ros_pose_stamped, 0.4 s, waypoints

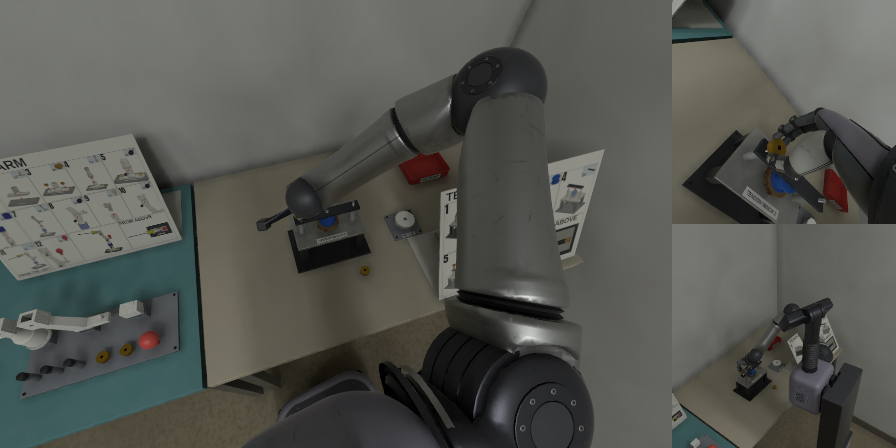R 507 -109 179, 0 0 -100, 99 -14 0, 17, tips 12 24 103, 20 53 105, 5 55 105, -8 36 47. Base. Head -24 57. Camera 115 -30 742, 49 -22 -84, -41 -91 0
pose: {position: {x: 0.5067, y: -0.1087, z: 0.1790}, orientation: {x: 0.756, y: 0.654, z: 0.001, w: 0.000}}
gripper: {position: 0.0171}
thumb: {thumb_x: 0.0116, thumb_y: 0.0243, thumb_z: 0.1035}
index: {index_x: 0.0203, index_y: 0.0530, index_z: 0.1049}
middle: {middle_x: 0.0048, middle_y: 0.0551, middle_z: 0.1049}
ring: {ring_x: -0.0083, ring_y: 0.0358, ring_z: 0.0470}
base: {forward: 0.0000, left: 0.0000, turn_left: 0.000}
head: {pan: -0.419, tilt: 1.002}

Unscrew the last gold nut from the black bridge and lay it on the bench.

pose: {position: {x: 0.5078, y: -0.1090, z: 0.1927}, orientation: {x: 0.728, y: 0.686, z: 0.001, w: 0.001}}
gripper: {position: 0.0021}
thumb: {thumb_x: 0.0127, thumb_y: 0.0415, thumb_z: 0.0976}
index: {index_x: 0.0186, index_y: 0.0458, index_z: 0.1022}
middle: {middle_x: 0.0050, middle_y: 0.0463, middle_z: 0.1014}
ring: {ring_x: -0.0083, ring_y: 0.0358, ring_z: 0.0469}
base: {forward: -0.0001, left: -0.0001, turn_left: 0.000}
head: {pan: -0.419, tilt: 0.999}
